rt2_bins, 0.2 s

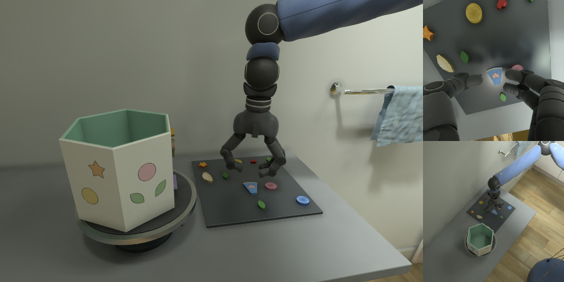R 768 -276 57, 1 0 -100, -68 -73 0, 40, tips 0 -32 159, 15 30 160, -15 30 160. Camera 346 129 408, 76 -50 -42, -54 -84 2

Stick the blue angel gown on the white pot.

0 128 128 126 128 128 128 189 128 128 128 128 128 128 128 128 128
